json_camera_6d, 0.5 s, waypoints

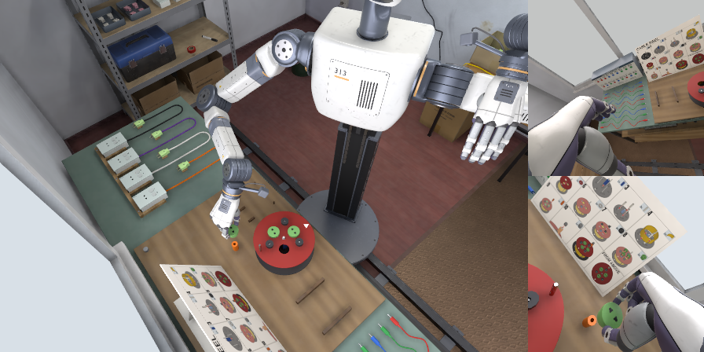R -106 176 1152, 7 58 81, -50 72 -48, 21, tips 15 21 124, 15 70 125, 7 43 64, -10 41 57, -21 41 51. L 462 -87 775, 7 58 81, 46 -74 49, 96, tips 15 12 123, 21 -106 124, 4 -106 125, -13 -107 122, -28 -104 102. Base. Camera 1177, -7 -58 -81
{"right": {"position": [-0.106, 0.176, 1.152], "rotation": [0.864, 0.371, -0.341, -0.499, 0.722, -0.479], "gripper": 0.021, "thumb": [0.015, 0.021, 0.124], "index": [0.015, 0.070, 0.125], "middle": [0.007, 0.043, 0.064], "ring": [-0.010, 0.041, 0.057], "little": [-0.021, 0.041, 0.051]}, "left": {"position": [0.462, -0.087, 0.775], "rotation": [-0.887, -0.337, 0.316, 0.457, -0.741, 0.493], "gripper": 0.096, "thumb": [0.015, 0.012, 0.123], "index": [0.021, -0.106, 0.124], "middle": [0.004, -0.106, 0.125], "ring": [-0.013, -0.107, 0.122], "little": [-0.028, -0.104, 0.102]}, "base": [0.000, 0.000, 0.000]}

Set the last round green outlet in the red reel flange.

{"right": {"position": [0.013, 0.182, 1.104], "rotation": [0.862, 0.374, -0.343, -0.503, 0.722, -0.476], "gripper": 0.007, "thumb": [0.016, 0.038, 0.120], "index": [0.017, 0.054, 0.121], "middle": [0.007, 0.045, 0.062], "ring": [-0.010, 0.043, 0.056], "little": [-0.021, 0.041, 0.051]}, "left": {"position": [0.462, -0.087, 0.775], "rotation": [-0.887, -0.337, 0.316, 0.457, -0.740, 0.493], "gripper": 0.096, "thumb": [0.015, 0.012, 0.123], "index": [0.021, -0.106, 0.124], "middle": [0.004, -0.106, 0.125], "ring": [-0.013, -0.107, 0.122], "little": [-0.028, -0.104, 0.102]}, "base": [0.000, 0.000, 0.000]}
